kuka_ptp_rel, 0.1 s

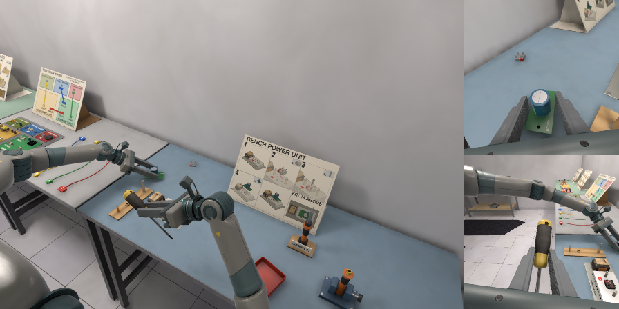R joints 41 34 -22 128 -79 78 -9, 461 -41 280, -5 91 -42, 98 -3 -19, 26. L joints 72 39 -91 55 -42 34 -69, 860 257 29, 52 -63 -58, -77 -63 0, 54. Torso joints 734. Base. Camera -12 -510 938, 75 32 -58, 42 -91 5

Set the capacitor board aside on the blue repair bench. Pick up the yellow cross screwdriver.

R: GRIP(16.6)
L: PTP_REL {A1 0.64, A2 0.34, A3 -0.38, A4 0.70, A5 -0.28, A6 -0.06, A7 0.80}
